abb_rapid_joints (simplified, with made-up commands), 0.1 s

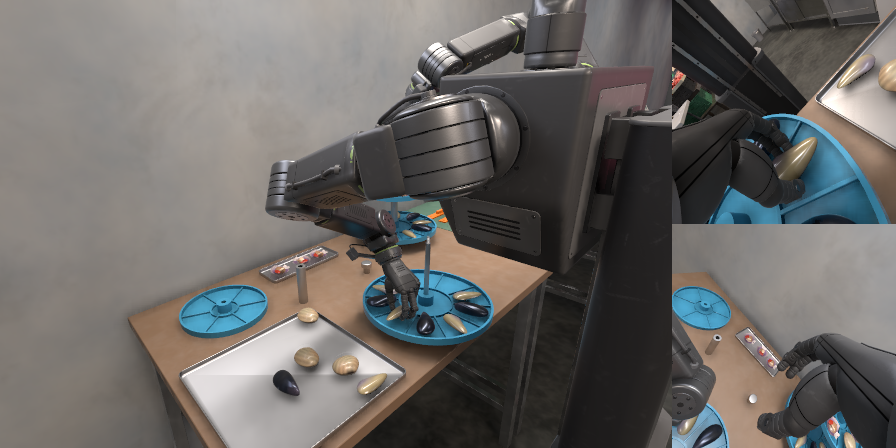R joints 141 47 -122 137 -100 62 -98, 414 -121 412, 0 0 -100, 98 17 0, 49, tips 13 9 104, 20 70 105, 5 70 105, -8 34 55, -18 33 50. L joints 73 4 -117 83 112 -74 -117, 310 -17 68, 0 0 -100, 99 -16 0, 28, tips 12 -19 104, 20 -59 105, 5 -60 105, -8 -34 52, -18 -33 47. Torso joints 854. Base. Camera -157 557 566, 71 -61 -35, -66 -75 -5
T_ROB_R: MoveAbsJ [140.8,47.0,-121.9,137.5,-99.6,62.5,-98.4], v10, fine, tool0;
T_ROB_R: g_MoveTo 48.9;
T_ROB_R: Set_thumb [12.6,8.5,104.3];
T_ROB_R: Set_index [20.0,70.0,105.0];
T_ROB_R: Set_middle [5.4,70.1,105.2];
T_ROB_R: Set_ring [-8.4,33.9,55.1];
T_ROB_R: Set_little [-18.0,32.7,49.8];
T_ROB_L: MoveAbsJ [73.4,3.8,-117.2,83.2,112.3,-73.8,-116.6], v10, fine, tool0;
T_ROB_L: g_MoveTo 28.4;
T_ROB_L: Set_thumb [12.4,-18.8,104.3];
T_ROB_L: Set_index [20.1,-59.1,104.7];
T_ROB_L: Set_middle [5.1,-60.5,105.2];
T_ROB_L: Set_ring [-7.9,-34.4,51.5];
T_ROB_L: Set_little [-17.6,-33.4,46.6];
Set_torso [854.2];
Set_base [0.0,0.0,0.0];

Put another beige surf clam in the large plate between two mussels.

T_ROB_R: g_MoveTo 49.3;
T_ROB_R: Set_thumb [12.8,8.7,104.2];
T_ROB_R: Set_index [20.0,70.2,105.0];
T_ROB_R: Set_middle [5.4,70.3,105.2];
T_ROB_R: Set_ring [-8.4,33.8,55.2];
T_ROB_R: Set_little [-17.8,32.7,49.9];
T_ROB_L: MoveAbsJ [73.6,3.6,-117.7,83.9,111.1,-73.0,-115.9], v30, fine, tool0;
T_ROB_L: g_MoveTo 14.0;
T_ROB_L: Set_thumb [12.3,-23.3,103.5];
T_ROB_L: Set_index [19.9,-58.0,104.8];
T_ROB_L: Set_middle [5.1,-58.4,105.1];
T_ROB_L: Set_ring [-8.0,-34.1,51.9];
T_ROB_L: Set_little [-17.3,-33.3,46.5];
Set_base [0.0,0.1,0.0];
